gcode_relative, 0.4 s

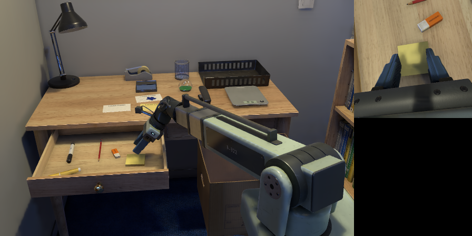R 443 -604 724, 62 -2 -79, -4 -100 0, 48. Camera 379 621 1479, -7 -89 -46, -100 9 -1

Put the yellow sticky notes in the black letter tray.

G91 G1 X0.6 Y-0.4 Z-2.2 A0.2 B0.2 C0.0 S94.0
